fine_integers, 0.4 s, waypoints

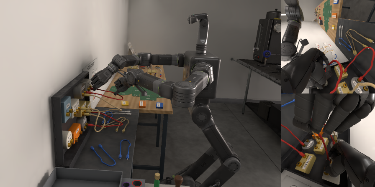R 616 169 1093, 68 -7 -73, 10 99 0, 3, tips 18 33 107, 18 60 108, 6 43 75, -10 41 66, -22 39 59. L 495 190 1080, 76 -10 -65, 13 99 0, 0, tips 18 -37 106, 19 -52 108, 7 -45 63, -10 -43 56, -22 -42 51. Base. Camera 317 1560 1513, 2 -96 -29, -100 -3 4
61572,16889,109267,1254,23835,-484,344,1754,3313,10658,1829,6008,10807,589,4306,7455,-965,4067,6587,-2167,3940,5924,49513,18951,107980,1465,22697,-696,0,1786,-3687,10643,1925,-5230,10823,677,-4459,6296,-1026,-4261,5574,-2204,-4186,5064,0,0,0

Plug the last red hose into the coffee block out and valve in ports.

61559,16870,109231,1255,23837,-488,0,1770,3495,10478,1927,5563,10653,580,4313,7521,-966,4069,6601,-2151,3941,5928,49539,18938,107976,1467,22698,-695,0,1991,-5351,9674,2254,-3719,9755,678,-4430,6358,-1033,-4264,5571,-2121,-4103,5118,-1,-1,0
